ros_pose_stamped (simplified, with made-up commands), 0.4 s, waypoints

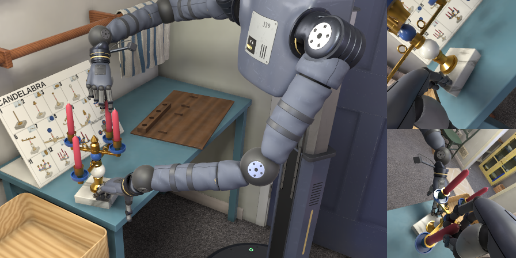R 486 -277 272, 1 1 -100, 29 96 1, 0, tips 16 39 122, 26 62 125, 4 46 118, -10 42 56, -22 42 51. L 522 -76 32, 16 -13 -98, -37 91 -18, 96, tips 15 12 123, 21 -101 125, 4 -106 125, -13 -107 122, -28 -104 102. Base. Camera 735 935 882, -36 -79 -49, -91 40 3
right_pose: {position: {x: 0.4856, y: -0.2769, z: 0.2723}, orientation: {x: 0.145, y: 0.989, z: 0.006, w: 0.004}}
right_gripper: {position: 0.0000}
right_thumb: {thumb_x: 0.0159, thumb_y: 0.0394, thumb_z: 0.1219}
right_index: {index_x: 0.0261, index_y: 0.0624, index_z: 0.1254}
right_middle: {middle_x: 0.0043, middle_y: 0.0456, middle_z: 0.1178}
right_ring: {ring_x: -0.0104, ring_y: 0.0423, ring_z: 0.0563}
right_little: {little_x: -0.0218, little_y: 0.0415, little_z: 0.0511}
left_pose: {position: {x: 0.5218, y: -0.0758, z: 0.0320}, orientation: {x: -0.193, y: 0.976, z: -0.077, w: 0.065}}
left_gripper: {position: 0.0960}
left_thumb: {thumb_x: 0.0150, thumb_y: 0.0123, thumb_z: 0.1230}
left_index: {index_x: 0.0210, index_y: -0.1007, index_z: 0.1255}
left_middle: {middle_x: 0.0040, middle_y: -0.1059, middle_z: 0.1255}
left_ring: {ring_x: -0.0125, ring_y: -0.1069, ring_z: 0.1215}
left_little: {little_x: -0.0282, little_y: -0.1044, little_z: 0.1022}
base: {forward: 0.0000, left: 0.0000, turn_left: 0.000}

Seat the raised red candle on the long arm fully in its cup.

right_pose: {position: {x: 0.4855, y: -0.2794, z: 0.2639}, orientation: {x: 0.144, y: 0.990, z: 0.003, w: 0.002}}
right_thumb: {thumb_x: 0.0199, thumb_y: 0.0714, thumb_z: 0.1051}
right_index: {index_x: 0.0186, index_y: 0.0329, index_z: 0.1122}
right_middle: {middle_x: 0.0059, middle_y: 0.0473, middle_z: 0.1211}
right_ring: {ring_x: -0.0106, ring_y: 0.0427, ring_z: 0.0562}
right_little: {little_x: -0.0214, little_y: 0.0415, little_z: 0.0509}
left_pose: {position: {x: 0.5194, y: -0.0736, z: 0.0238}, orientation: {x: -0.190, y: 0.978, z: -0.068, w: 0.060}}
left_gripper: {position: 0.0864}
left_thumb: {thumb_x: 0.0150, thumb_y: 0.0120, thumb_z: 0.1231}
left_index: {index_x: 0.0200, index_y: -0.0911, index_z: 0.1273}
left_middle: {middle_x: 0.0055, middle_y: -0.1037, middle_z: 0.1261}
base: {forward: 0.0000, left: -0.0002, turn_left: 0.000}
